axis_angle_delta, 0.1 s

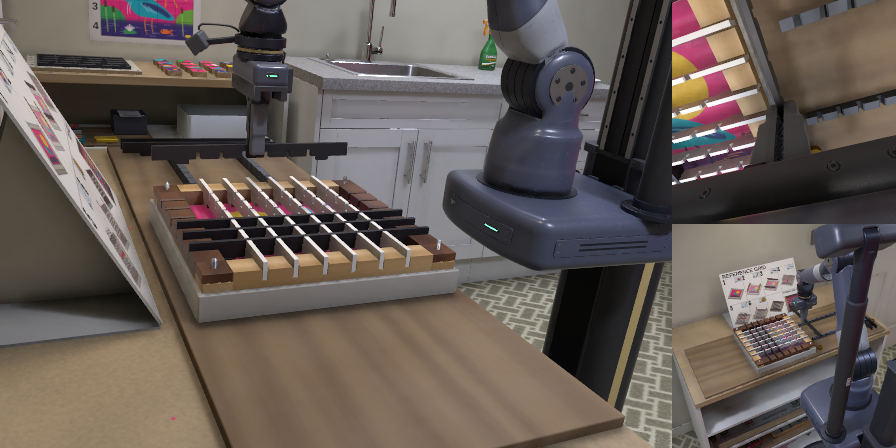R 517 -30 113, 0 -1 -100, 6 -100 1, 4. Base. Camera 740 858 329, -35 -87 -34, -94 34 9

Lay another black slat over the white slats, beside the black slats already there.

position: -0.4 5.5 0.0; rotation: 0.99 0.00 0.15 0.1; gripper: 0.0
base: 0.0 0.0 0.0
